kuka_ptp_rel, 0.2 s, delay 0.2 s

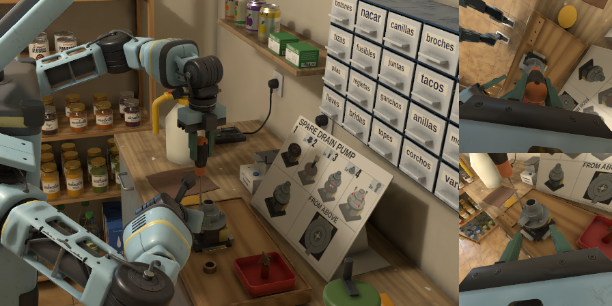R joints 72 54 -86 130 -148 38 44, 420 -78 151, 54 65 -53, 77 -64 1, 56. L joints 112 14 -95 81 -76 92 -9, 472 38 266, -1 1 -100, 97 25 -1, 32. Torso joints 518. Base. Camera 79 -1225 877, 32 85 -42, 94 -33 3

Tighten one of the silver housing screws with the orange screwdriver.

L: PTP_REL {A1 -1.21, A2 -0.09, A3 1.74, A4 -0.31, A5 -1.39, A6 1.21, A7 -24.60}
L: GRIP(0.0)
